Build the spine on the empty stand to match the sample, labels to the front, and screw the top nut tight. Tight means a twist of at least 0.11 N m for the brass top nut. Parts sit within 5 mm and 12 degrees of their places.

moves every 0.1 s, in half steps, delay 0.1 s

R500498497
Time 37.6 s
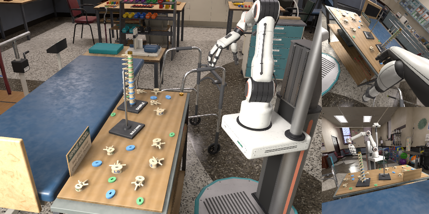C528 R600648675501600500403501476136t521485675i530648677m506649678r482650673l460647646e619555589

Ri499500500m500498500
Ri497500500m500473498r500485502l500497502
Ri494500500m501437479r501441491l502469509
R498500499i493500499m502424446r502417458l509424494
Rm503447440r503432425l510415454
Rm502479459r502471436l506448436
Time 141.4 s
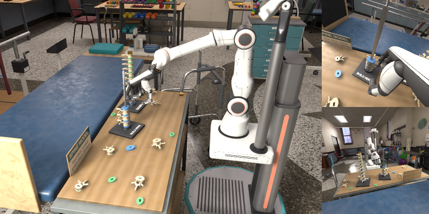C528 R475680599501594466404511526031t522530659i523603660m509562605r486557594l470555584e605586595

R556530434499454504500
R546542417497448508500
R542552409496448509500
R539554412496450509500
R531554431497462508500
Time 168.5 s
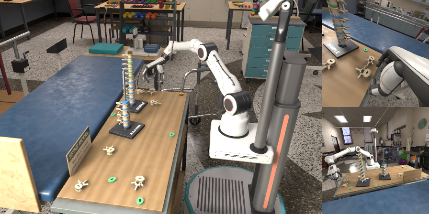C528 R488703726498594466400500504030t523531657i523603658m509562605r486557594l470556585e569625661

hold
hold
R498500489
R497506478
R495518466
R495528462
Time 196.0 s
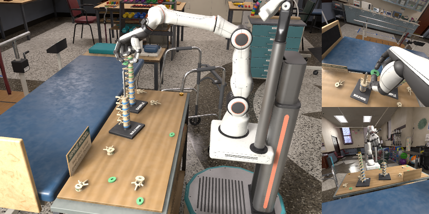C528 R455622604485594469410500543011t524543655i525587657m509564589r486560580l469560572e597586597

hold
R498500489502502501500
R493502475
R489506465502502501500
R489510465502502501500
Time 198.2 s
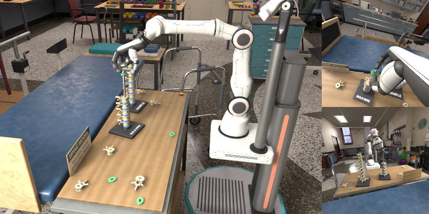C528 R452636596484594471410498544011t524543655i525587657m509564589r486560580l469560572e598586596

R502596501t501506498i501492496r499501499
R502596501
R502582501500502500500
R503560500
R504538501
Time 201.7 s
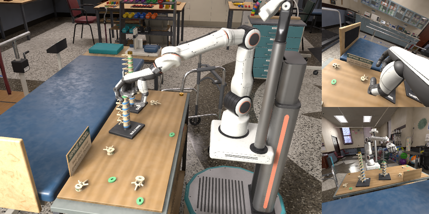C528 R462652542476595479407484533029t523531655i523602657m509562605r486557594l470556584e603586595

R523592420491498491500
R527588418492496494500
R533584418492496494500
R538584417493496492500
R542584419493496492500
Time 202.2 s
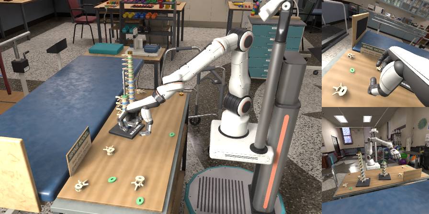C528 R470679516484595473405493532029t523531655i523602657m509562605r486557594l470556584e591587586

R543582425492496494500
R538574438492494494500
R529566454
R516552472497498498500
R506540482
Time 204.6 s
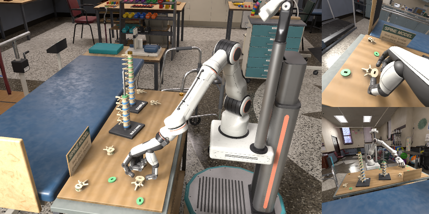C528 R475714490491594468404500527029t523531655i523602657m509562605r486557594l470556584e574596566

hold
R502498501t501506500i501495500
Ri500496500
Rt499500500i500499500
Rt499502499i500498499m500500498r500500498l500500499
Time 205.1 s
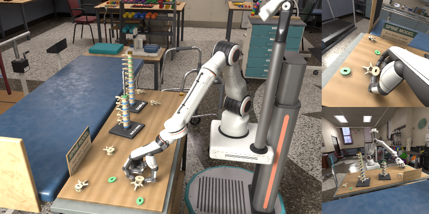C528 R475716490491594467404500527021t524537655i524596657m509562605r486557594l470556584e574596566

Rt500504498i501496498m500500495r500500496l501500496
Rt501505498i501495498r500500496
Rt501506498i501494498m500500495r500500496l501501496
Rt501506499m500500496r500500496l501501496
Rm500500496r500501496
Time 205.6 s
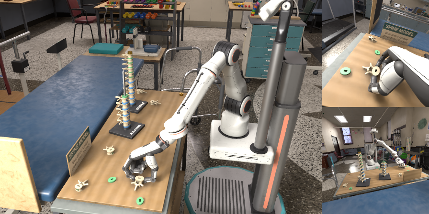C528 R475716490491594467404500527020t524537654i524596656m509562599r486557589l470556579e574596566

Rm501500496r500501496l500501497
Rm501500496r500501496l500501497
Rm500500496r500501496l500501497
R502496501m500501496r499501496l500501497
R502486501
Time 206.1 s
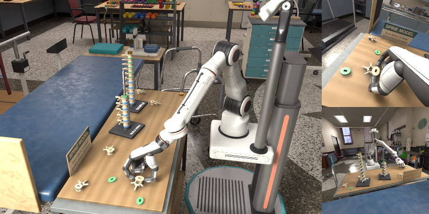C528 R475716490491594467404500527020t524537654i524596656m509562593r486558583l470558575e574596566

R502474501m500502498r499502498l500501498
R499456502
R499444502
R502446501m500500499r500502499
R502456501
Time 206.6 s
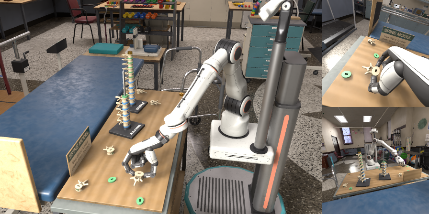C528 R475706490490594467404500528021t524537654i524596656m509564589r485560580l469559572e578593570

R502466501
R502472501
R502482501
hold
hold
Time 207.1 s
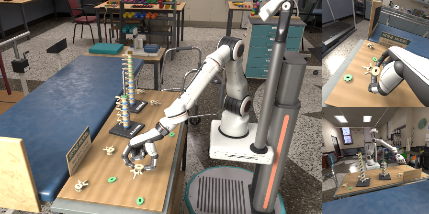C528 R475699490491594467404500528021t524537655i524596656m509564589r486561579l469559572e580592572

R500498500 B500501500
B501510500
B501525501
B502539502
B503547503
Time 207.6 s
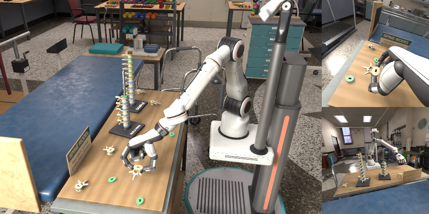C528 R474699483491594467404500527021t524537655i524596656m509564589r486561579l469559572e578592563

B503547502
B502537502
B501522501
hold
hold
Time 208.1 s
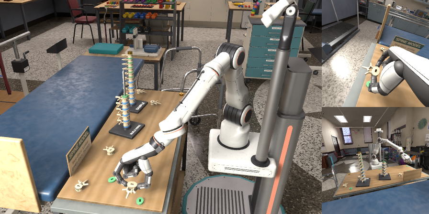C528 R470700463491594468404500527021t524537655i524596656m509564589r486561579l469559572e574592546

hold
hold
hold
R502498501
hold
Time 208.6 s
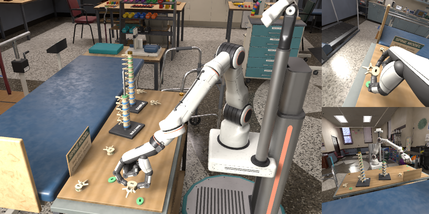C528 R470699464491594467404500527021t524537655i524596656m509564589r486561579l469559572e574592547

hold
R496492512500506500500
R490486527503512500500
R483472547504520498500
R476462564505526496500
R473448582508534496500
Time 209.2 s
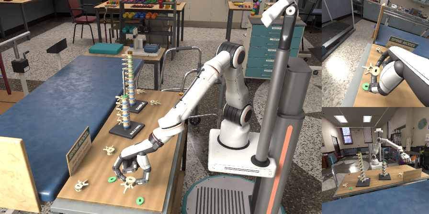C528 R468696469489595469406500535021t524537655i524596656m509564589r486561579l469559572e575592548

R470440595510540497500
R474436600508540496500
R477436602508540496500
R483432604508542496500
R491434605508542493500
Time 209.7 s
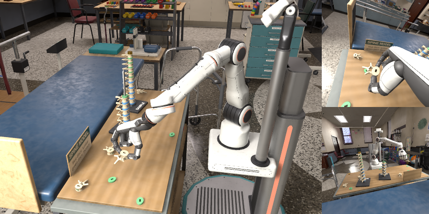C528 R460679498483597481427500568021t524537655i524596656m509564589r486561579l469559572e577590555

R495434605506542492500
R499432606505544494500
R502432606504544495500
R503432604505542496500
R503432604505540496500
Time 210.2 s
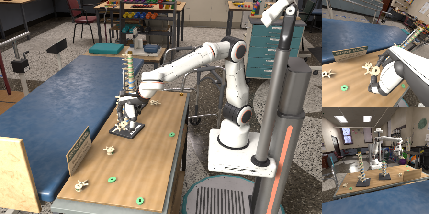C528 R459661526482598490459502591021t524537655i524596656m509564589r486561579l469559572e578589559

R503430604504540498500
R506430604504540501500
R509428600505538504500
R511428600506536505500
R513428601506538505500
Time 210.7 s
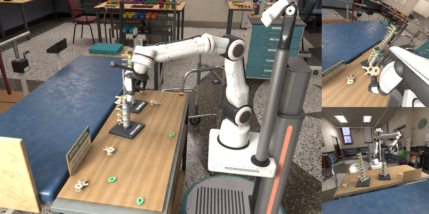C528 R461642554478597498494500600021t524537655i524596656m509564589r486561579l469559572e578588563

R517428602505538506500
R521430600504538508500
R524434596503538510500
R520440591503538510500
R513456577504532508500
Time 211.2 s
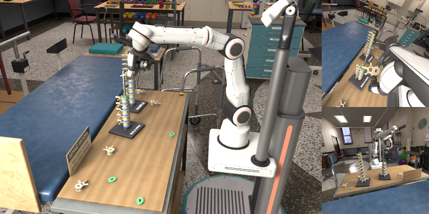C528 R465625578472596508525499597021t524537655i524596656m509564589r486561579l469559572e578588566

R505476561504524505500
R491496543503514502500
R483508527502506501500
R488508513502502501500
hold
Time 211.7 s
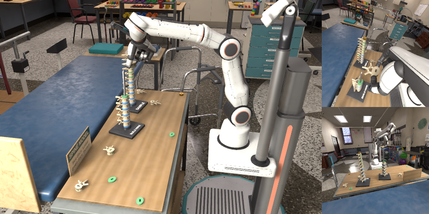C528 R464621592469594514542500591021t524537655i524596656m509564589r486561579l469559572e573589567

hold
hold
hold
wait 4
R495500504
R482500507499498502500
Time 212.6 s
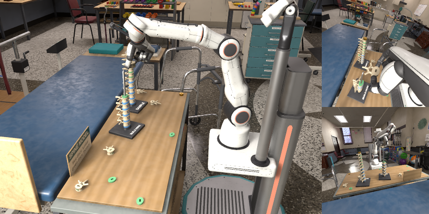C528 R464621593469594515542500591021t524537655i524596656m509564589r486561579l469559572e573589567

R469502512498494503500
R461502513498492503500
R461506513499494504500
R466508510500496503500
R481510506
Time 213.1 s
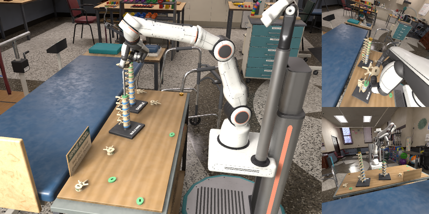C528 R454622595467594512538501592021t524537655i524596656m509564589r486561579l469559572e566592567

R495510504
R502510501
R503508502
R503506502
R503506502
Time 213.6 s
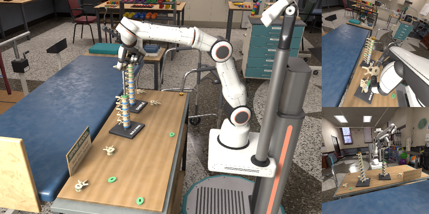C528 R452625596467594512538501593021t524537655i524596656m509564589r486561579l469559572e566592567

R503504500
hold
hold
hold
R503504502
R503512502
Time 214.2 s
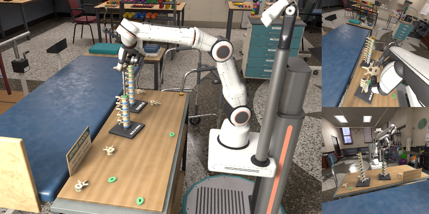C528 R452626596467593512538501593021t524537655i524596656m509564589r486561579l469559572e566591567

R502516501
R502520501
R502530501
R504544501
R503562502
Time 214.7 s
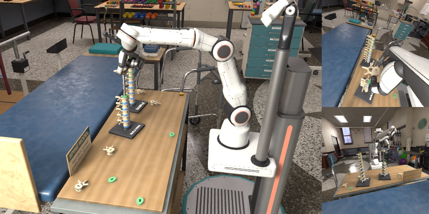C528 R452632596467593512538501593021t524537655i524596656m509564589r486561579l469559572e567591567

R503580500
R503588500
R504584501t500506497i501495499
R503570502
R502550501497502500500
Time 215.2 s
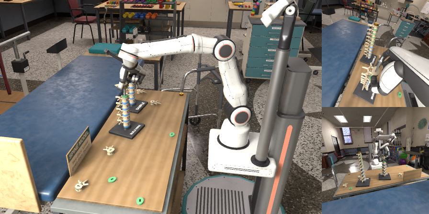C528 R452655596467593513537501593021t524538654i524596656m509564589r486561579l469559572e569590567

R504528501
R504516501500500500500t500504499i500496499
Rt500501500i500499500
R502504501t500499500i500501500
Rt500499500i500501500
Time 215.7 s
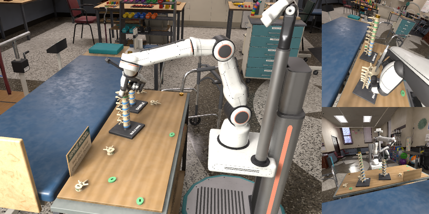C528 R452662596467593513538501593022t524537654i524597657m509564589r486561579l469559572e568591567

Rt500498500i500502500
Rt500498500i500502500
Rt500496500i500503500
Rt499497500m500499503r500499502l500499502
Rm500499508r500498506l500499504
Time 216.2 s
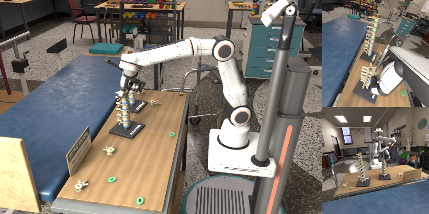C528 R452662596467593512538501593026t524534654i524599657m509564589r486561579l469559572e568591567

R502494501t499499501i499501500m500499508r500495507l501497508
R503482500m500500509r500498508l501499506
R505468496m500500508l501499503
R511462488m500499507r500501505l500500502
R518466476498498499500t501505500i500497500r500500505l501499505
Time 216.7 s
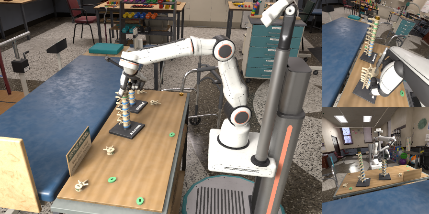C528 R453657595467593512538501593029t523532655i523601657m509562602r486558589l469557580e569590567

R523488458495498496500t501506500i501495500
R525514439494496495500i501495500l501499503
R525542422495492496500t500502499i500499499r500500499
R523556408496488495500t500501500i500499500r500499500
R510560401496480495500t500499500i500498500r500500499
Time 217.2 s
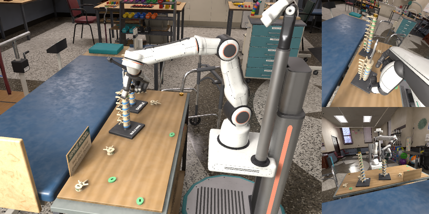C528 R458661579469595508533504594020t524538654i524597656m509561605r486557593l470555585e573589564

R498558397498472496500t500501499i500496499m500500497r500500497l500501497
R485554395498466499500t500499500i500499500m500500501r500500501l501500500
R479550393500460500500t500500501i500501500r500500501l500500501
R481550394500460500500t500500501
R487550396499462502500
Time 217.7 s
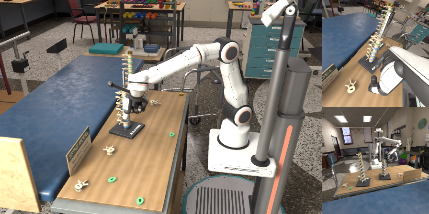C528 R456675553470596501509502600019t524538654i524595656m509561605r486557594l470555584e570591559

R492554395498464503500
R496554393498462503500
R498550394499462504500
R499546393498460506500
R502544392498460506500
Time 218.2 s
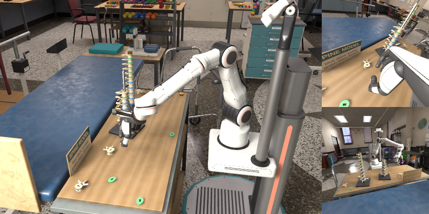C528 R453690520471595491471500596019t524538655i524595656m509561606r486557594l469555585e567594549

R503544398496462505500
R501546417498470503500
R501546441498478503500
R496542465496486502500
R493534482
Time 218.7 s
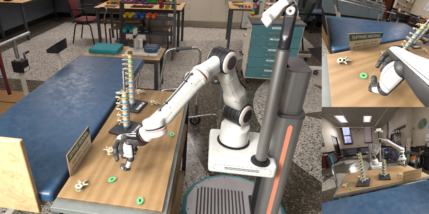C528 R453703497471594483446499584019t524538655i524595656m509561606r486557594l469555585e564597542

R494518495
hold
hold
hold
hold
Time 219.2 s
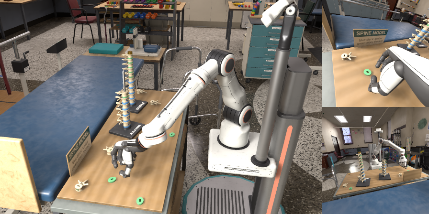C528 R452707496471594481445500584019t524538655i524595656m509561606r486557594l469555585e563598541

hold
R490504497
R479512492
R470526490
R468534489
R478534493
